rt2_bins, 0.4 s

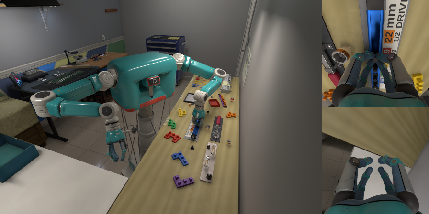R 424 -404 167, 45 -13 -88, 20 -95 24, 22, tips 0 -18 123, 17 0 123, 0 17 123, -18 0 123. L 355 193 29, 1 -1 -100, -24 -97 0, 6, tips 0 9 123, 10 0 122, 0 -10 122, -10 0 122. Base. Camera 960 -577 745, -68 51 -52, 61 79 -2

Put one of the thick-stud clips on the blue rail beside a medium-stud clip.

0 128 128 128 128 128 128 210 128 128 128 128 128 128 128 128 128 128 128 128 128 127 129 128 128 128 232 128 148 139 153 128 145 128 102 145 103 128 145 128 128 128
